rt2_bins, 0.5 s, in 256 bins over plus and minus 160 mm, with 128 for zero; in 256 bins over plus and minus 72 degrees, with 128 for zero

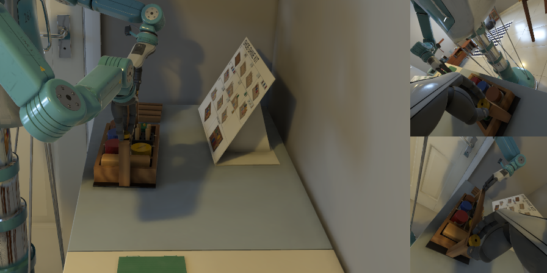R 328 12 159, 0 0 -100, 27 96 0, 27, tips 15 25 124, 24 67 125, 6 68 125. L 344 324 160, 0 -1 -100, 39 92 -1, 18, tips 15 -29 124, 23 -63 125, 6 -61 125. Base. Camera 389 -1411 800, 9 91 -41, 100 -8 5

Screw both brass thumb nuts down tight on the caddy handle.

0 128 128 128 128 128 128 184 128 128 128 128 128 128 128 128 128 128 128 128 128 127 78 247 128 128 128 128 128 128 128 128 128 128 128 128
